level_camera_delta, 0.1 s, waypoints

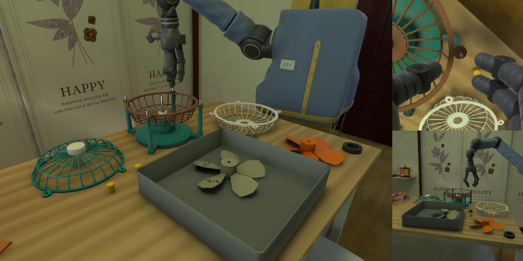R -81 209 895, 3 100 9, 20 -9 98, 38, tips 0 -31 177, 15 30 178, -15 30 178. Base. Camera 384, 0 43 90, 100 1 0

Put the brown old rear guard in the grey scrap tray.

R491504502500500501499t500500500i500500500m500500500 B500500499
